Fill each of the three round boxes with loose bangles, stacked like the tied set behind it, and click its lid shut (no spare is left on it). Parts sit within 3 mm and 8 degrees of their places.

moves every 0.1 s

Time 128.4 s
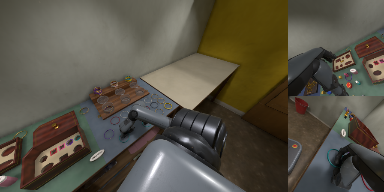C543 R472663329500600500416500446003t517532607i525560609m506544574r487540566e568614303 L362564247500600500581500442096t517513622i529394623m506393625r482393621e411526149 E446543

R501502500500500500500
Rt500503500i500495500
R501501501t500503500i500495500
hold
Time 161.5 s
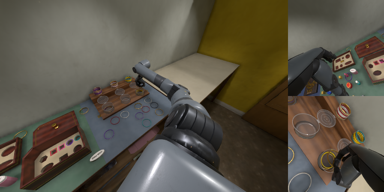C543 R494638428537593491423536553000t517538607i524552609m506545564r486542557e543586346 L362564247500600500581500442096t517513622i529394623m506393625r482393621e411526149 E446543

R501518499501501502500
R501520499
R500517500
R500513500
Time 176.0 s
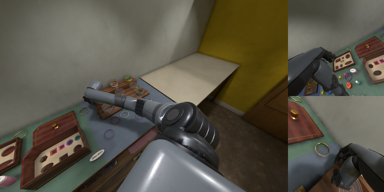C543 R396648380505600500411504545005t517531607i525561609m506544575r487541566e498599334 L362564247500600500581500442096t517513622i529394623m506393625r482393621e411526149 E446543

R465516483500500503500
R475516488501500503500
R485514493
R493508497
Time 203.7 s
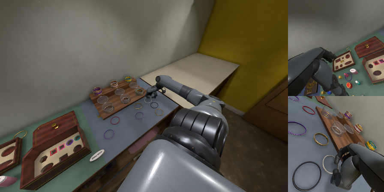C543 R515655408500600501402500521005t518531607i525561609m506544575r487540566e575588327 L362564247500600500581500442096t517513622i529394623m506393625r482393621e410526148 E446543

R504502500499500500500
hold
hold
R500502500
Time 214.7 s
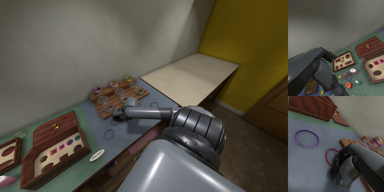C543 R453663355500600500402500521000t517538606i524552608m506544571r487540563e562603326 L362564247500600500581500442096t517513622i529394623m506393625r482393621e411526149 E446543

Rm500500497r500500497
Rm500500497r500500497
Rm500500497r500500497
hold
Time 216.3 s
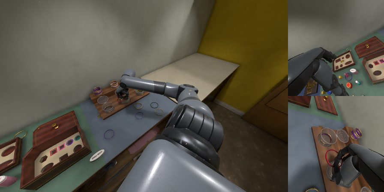C543 R461636393525596508405523520000t517538607i524552609m506545563r486543556e552584344 L362564247500600500581500442096t517513622i529394623m506393625r482393621e411526149 E446543

R509498545502499493500
R507506533502500494500
R504511519502500496500
R502509508502500498500
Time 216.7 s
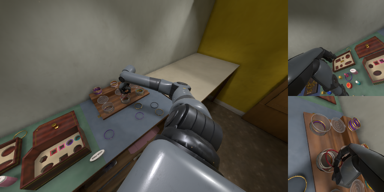C543 R464638405533594510407530520000t517538607i524552609m506545563r486543556e544583347 L362564247500600500581500442096t517513622i529394623m506393625r482393621e411526148 E446543

hold
hold
R500500500
R500502500
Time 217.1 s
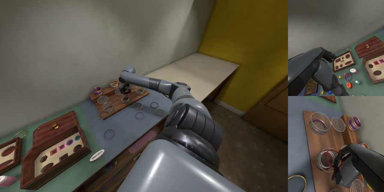C543 R464639406533594511407530520000t517538607i524552609m506545563r486543556e544583347 L362564247500600500581500442096t517513622i529394623m506393625r482393621e411526149 E446543

R499507500501500503500
R499513500501500505500
R500516500501500504500
R500516500
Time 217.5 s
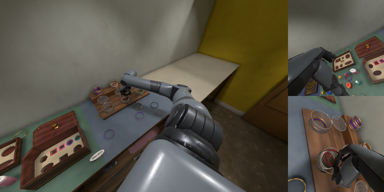C543 R463644406528595512405525520000t517538607i524552609m506545563r486543556e545585346 L362564247500600500581500442096t517513622i529394623m506393625r482393621e411526149 E446543

R500513499
R500509500
R500505500
Rt501504499i500496498
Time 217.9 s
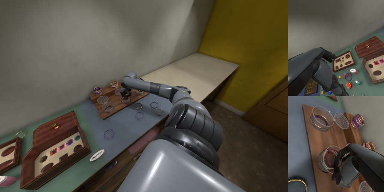C543 R464648406528595512405525520000t517538607i524552609m506545563r486543556e545587345 L362564247500600500581500442096t517513622i529394623m506393625r482393621e411526149 E446543

Rt500501499i500499499
R499499500t500499500i500501500
Rt500498500i500502500
Rt500498500i500502500
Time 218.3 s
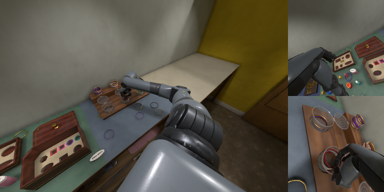C543 R463648406528595512405525520000t517537607i524553609m506545563r486543556e545587345 L362564247500600500581500442096t517513622i529394623m506393625r482393621e411526149 E446543

Rt500496500i500505500m500500502r500499502
Rt500495500i501508500m500499505r500499505
Rm500500506r500499505
Rt500498500m500500506r500499505
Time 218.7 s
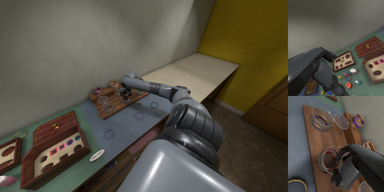C543 R463648406528595512405525520004t517532607i525561609m506545569r487542561e545587345 L362564247500600500581500442096t517513622i529394623m506393625r482393621e411526149 E446543

Ri500501500m500500506r500499505
Rm500499505r500499504
R501498500r500499503
R500497500
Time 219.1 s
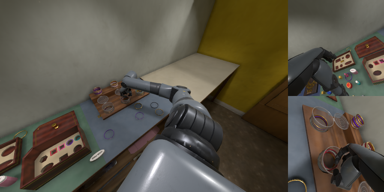C543 R464647406528595512405525520005t517531607i525561609m506544574r487540566e545587345 L362564247500600500581500442096t517513622i529394623m506393625r482393621e411526149 E446543

R500496500m500500501
R500495499
hold
hold
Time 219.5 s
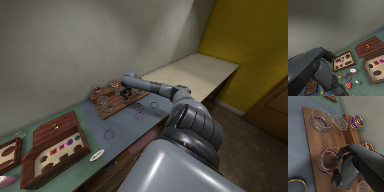C543 R463646406528595512405525520005t517531607i525561609m506544575r487540566e545586346 L362564247500600500581500442096t517513622i529394623m506393625r482393621e411526149 E446543

hold
R500496501
R501492500
R506487496500500501500
R515486492499500502500
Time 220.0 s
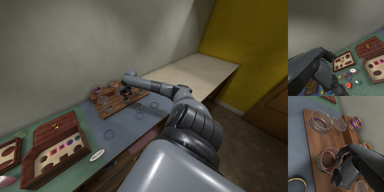C543 R465643405527595512405525520004t517531607i525561609m506544575r487540566e548585345 L362564247500600500581500442096t517513622i529394623m506393625r482393621e411526148 E446543

R527495487498500505500
R537508483496501509500
R541517481495501511500
R540521482495501511500
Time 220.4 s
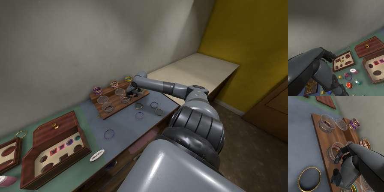C543 R478645399516598507403514520004t517532607i525561609m506544575r487540566e565582339 L362564247500600500581500442096t517513622i529394623m506393625r482393621e411526149 E446543

R536523483495500510500
R532521485496500509500
R526517488497501507500
R519512492498501505500
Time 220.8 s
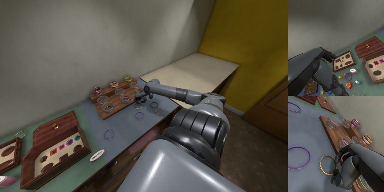C543 R492653392502600501402502521004t517531607i525561609m506544575r487540566e577584328 L362564247500600500581500442096t517513622i529394623m506393625r482393621e411526149 E446543

R510507496
hold
hold
hold
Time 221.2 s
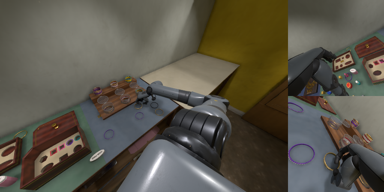C543 R495655391500600500402500521004t517531607i525561609m506544575r487540566e578585326 L362564247500600500581500442096t517513622i529394623m506393625r482393621e411526148 E446543

R500501500
R501509500
R502517500499500500500
R501518501
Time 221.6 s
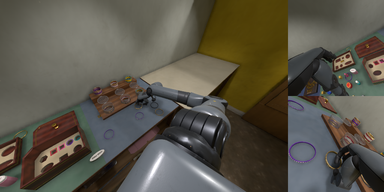C543 R495659391500600500402500521004t517531607i525561609m506544575r487540566e577587326 L362564247500600500581500442096t517513622i529394623m506393625r482393621e411526149 E446543

R500514501
R500510500
R501507499t501502500i500497500
Rt500504500i499495500
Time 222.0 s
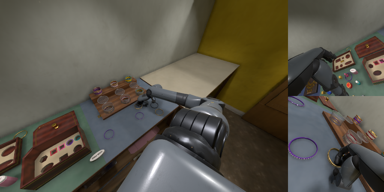C543 R495663391500600500402500521004t517532607i525561609m506544575r487540566e576589326 L362564247500600500581500442096t517513622i529394623m506393625r482393621e411526149 E446543

R501503500
Rt500503501i500496501
R501502500t500502501i500496501
Rt500502501i500496501
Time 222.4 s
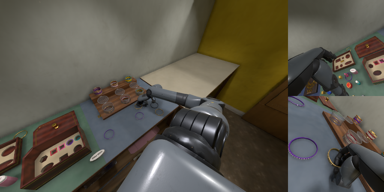C543 R495663391500600500402500521000t517536607i525555609m506544575r487540566e576589326 L362564247500600500581500442096t517513622i529394623m506393625r482393621e411526149 E446543

Rt500503500i500496500
R501502500t500504500i500497500
Rt500500499i500499499
Rt501502498i500497497m500500497r500500498
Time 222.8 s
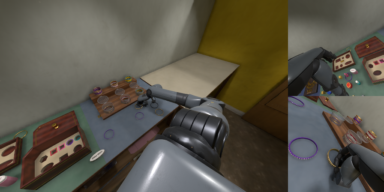C543 R495663391500600500402500521000t517537607i524552609m506544575r487540566e576589326 L362564247500600500581500442096t517513622i529394623m506393625r482393621e411526149 E446543

Rt501504498i500495497r500500497
Ri500496498m500500497
Rm500500497r500500497
Ri500496498m500500497r500500497
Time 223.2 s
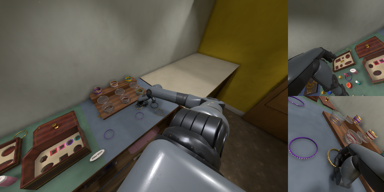C543 R495663391500600500402500521000t517537607i524552608m506544571r487540563e576589326 L362564247500600500581500442096t517513622i529394623m506393625r482393621e411526149 E446543

Ri500495498m500500497
Rm500500497r500500497
hold
R500500499m500500497r500501497
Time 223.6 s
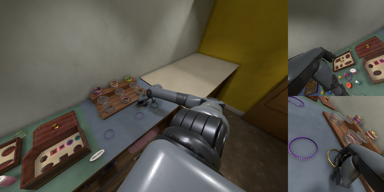C543 R495663391500600500402500521000t517537607i524552609m506544567r487540559e576589326 L362564247500600500581500442096t517513622i529394623m506393625r482393621e411526149 E446543

R500492499
R498481500500501499500m500500497
R494473502500506498500t501505498m500501498r500501499
R490469503499511496500
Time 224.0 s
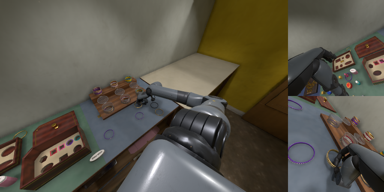C543 R494656391502600500403502525000t517537607i524551609m506544564r487541557e577586326 L362564247500600500581500442096t517513622i529394623m506393625r482393621e411526148 E446543

R484468504498515495500
R478469506498516494500
R472473508498516494500
R469477510498516494500
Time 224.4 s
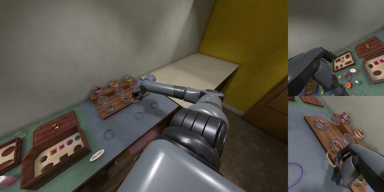C543 R485643394510599496412511546000t517537607i524551609m506545564r487542557e573582333 L362564247500600500581500442096t517513622i529394623m506393625r482393621e411526149 E446543

R467481511498517494500
R466485511498517494500
R466492511498516495500
R469499510499514496500
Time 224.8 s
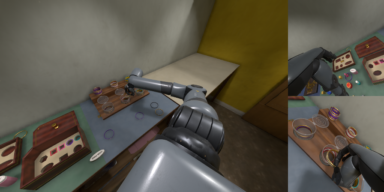C543 R471637398517598489427520566000t517537607i524551609m506545564r487542557e558583342 L362564247500600500581500442096t517513622i529394623m506393625r482393621e411526149 E446543

R479507506499511496500
R488511503500508497500
R495508501
R500503500500501500500
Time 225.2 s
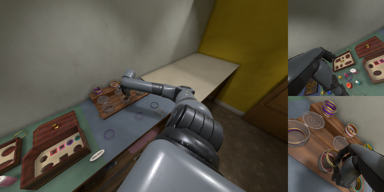C543 R464640400520597486437523574000t517537607i524551609m506545564r487542557e549586344 L362564247500600500581500442096t517513622i529394623m506393625r482393621e411526148 E446543

R501500500
hold
R499500500501500500500
R499504500503499500500
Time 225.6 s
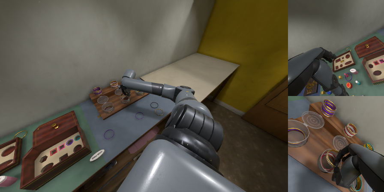C543 R464640400520597486437523574000t517537607i524551609m506545564r487542557e549587344 L362564247500600500581500442096t517513622i529394623m506393625r482393621e411526148 E446543

R499509500505499500500
R499513499
R499513499502500500500
R500511500
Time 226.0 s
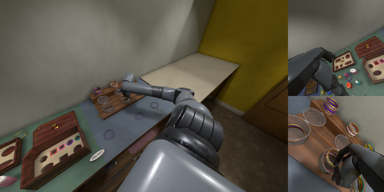C543 R464645400520598491436520575000t517537607i524551609m506545564r487542557e549589343 L362564247500600500581500442096t517513622i529394623m506393625r482393621e411526149 E446543

R500508500501500500500
R500505500
Rt501504499i500496498r500501500
Rt500501499i500499499
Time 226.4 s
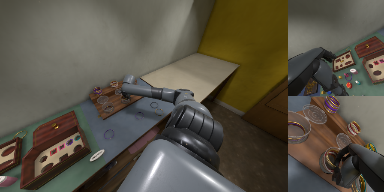C543 R464647400520598492436519575000t517537607i524551609m506545564r487542557e549590343 L362564247500600500581500442096t517513622i529394623m506393625r482393621e411526149 E446543

R500499500t500499500i500501500r500499500
Rt500498500r500499500
Rt500498500i500502500
Rt500497500i500503500
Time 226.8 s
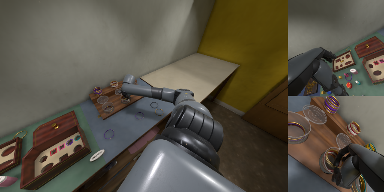C543 R464647400520598492436519575000t517536607i524553609m506545564r487542557e549590343 L362564247500600500581500442096t517513622i529394623m506393625r482393621e411526149 E446543

Rt500494500i500507500m500500502r500500502
Rt501496500i501507500m500499505r500499505
Rt500499500m500500506r500498506
Rm500500506r500499506
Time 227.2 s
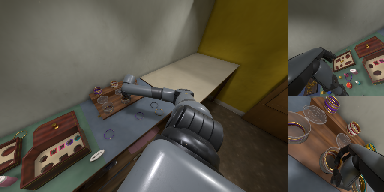C543 R464647400520598492436519575004t517531607i525560609m506544568r487540561e549590343 L362564247500600500581500442096t517513622i529394623m506393625r482393621e411526149 E446543

Rm500500506r500500505
R500498500
R500497500
R500495500m500500501r500500501
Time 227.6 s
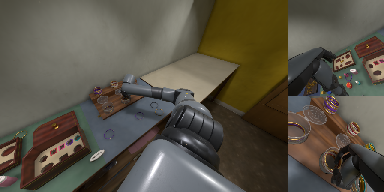C543 R464646400520598492436519575004t517532607i525561609m506544574r487540566e549589343 L362564247500600500581500442096t517513622i529394623m506393625r482393621e411526149 E446543

R500495500
Rm500500501
hold
hold
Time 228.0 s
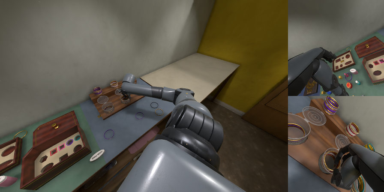C543 R464645400520598492436519575004t517532607i525561609m506544575r487540567e550589343 L362564247500600500581500442096t517513622i529394623m506393625r482393621e411526149 E446543

R504492502
R509484504500501500500
R514483507500506500500
R518487509500512500500
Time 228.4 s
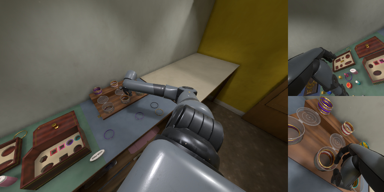C543 R468640403519598491441519579004t517532607i525561609m506544575r487540567e552586343 L362564247500600500581500442096t517513622i529394623m506393625r482393621e411526149 E446543

R521489512501516500500
R523490513501517501500
R524492513501517501500
R525493513501518500500
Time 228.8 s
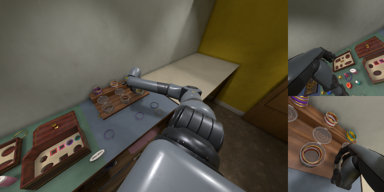C543 R478635408515598488463517592004t517532607i525561609m506544575r487540567e556585342 L362564247500600500581500442096t517513622i529394623m506393625r482393621e411526149 E446543

R525493514501518500500
R525494514501517500500
R525495514501517500500
R526496513501518500500
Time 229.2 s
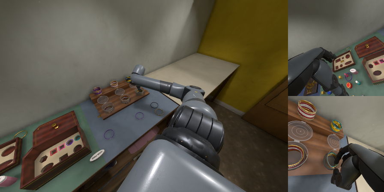C543 R489633414511598486489515598004t517532607i525561609m506544575r487540567e559584341 L362564247500600500581500442096t517513622i529394623m506393625r482393621e411526149 E446543

R525496513501518501500
R525496513501517501500
R525497514500517500500e502495501
R525497514500517500500
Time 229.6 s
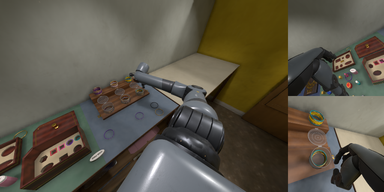C543 R500632420506599484515515598004t517532607i525561609m506544575r487540567e560583341 L362564247500600500581500442096t517513622i529394623m506393625r482393621e411526149 E446543

R525497514501518500500
R526497513501518500500
R524497512501516500500
R521497511501514500500
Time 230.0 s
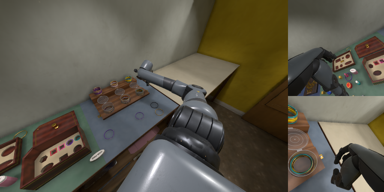C543 R510630426502599485540514591004t517532607i525561609m506544575r487540567e560583341 L362564247500600500581500442096t517513622i529394623m506393625r482393621e411526149 E446543

R517498509501512500500
R512499507501509500500
R507499504
R502499501500501500500
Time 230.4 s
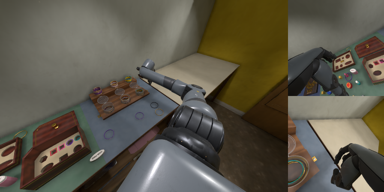C543 R515630429500599485549513586004t517532607i525561609m506544575r487540567e559583342 L362564247500600500581500442096t517513622i529394623m506393625r482393621e411526148 E446543

hold
hold
hold
B499500504
B497500510
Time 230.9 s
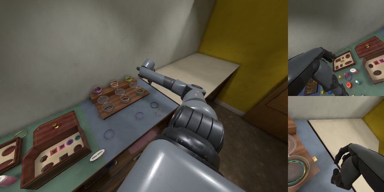C543 R515630428500599485549513586004t517532607i525561609m506544575r487540567e559583341 L362564247500600500581500442096t517513622i529394623m506393625r482393621e410526149 E446543

B494500519
B491500527
R499499499 B489500535
L500499498 B488499541
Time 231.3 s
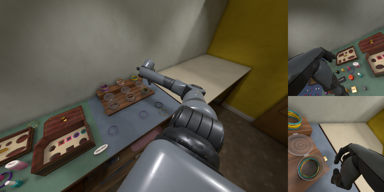C543 R514630429500599485549513586004t517532607i525561609m506544575r487540567e560583341 L362564247500600500581500442096t517513622i529394623m506393625r482393621e409526151 E446543

L500500498 B486499547
B483499552
R500499499 B481499557
B480499562
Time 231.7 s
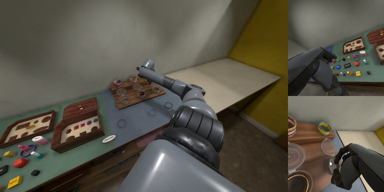C543 R514630429500599485549513586004t517532607i525561609m506544575r487540567e561583341 L362564247500600500581500442096t517513622i529394623m506393625r482393621e408526151 E446543

R500499499 L501499499 B479499567
R499500500 B477498572
B476498576
B475498578
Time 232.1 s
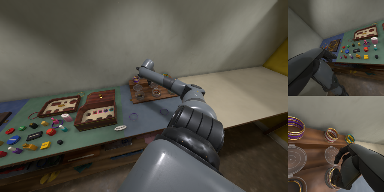C543 R514630429500599485549513586004t517532607i525561609m506544575r487540567e561583341 L362564247500600500581500442096t517513622i529394623m506393625r482393621e408526152 E446543

B475498579
L501499499 B474498581
B474498582
B474498582
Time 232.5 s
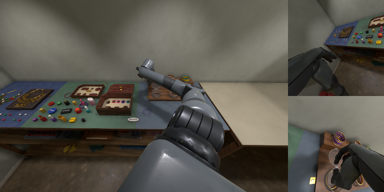C543 R514630429500599485549513586004t517532607i525561609m506544575r487540567e561583341 L362564247500600500581500442096t517513622i529394623m506393625r482393621e408526152 E446543

R500500500 B474498582
B474498580
B475498579
B476498577
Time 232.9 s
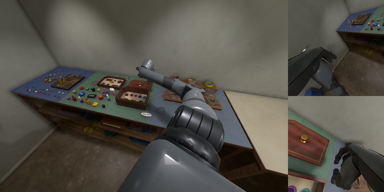C543 R514630429500599485549513586004t517532607i525561609m506544575r487540567e561583341 L362564247500600500581500442096t517513622i529394623m506393625r482393621e408526152 E446543

B477498573
B478498568
R501500500 L500500501 B479498563
B481498558
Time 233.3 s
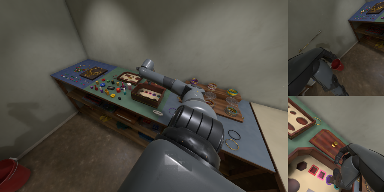C543 R514630429500599485549513586004t517532607i525561609m506544575r487540567e560583342 L362564247500600500581500442096t517513622i529394623m506393625r482393621e408526151 E446543

B483499553
R501501501 B485499548
L500500501 B487499542
B489499536
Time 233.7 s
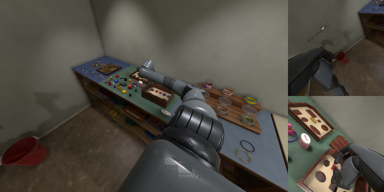C543 R514630429500599485549513586004t517532607i525561609m506544575r487540567e560583342 L362564247500600500581500442096t517513622i529394623m506393625r482393621e409526150 E446543

L501500501 B491499529
R501500500 B493499521
L500500502 B496499514
R501500501 B499499506
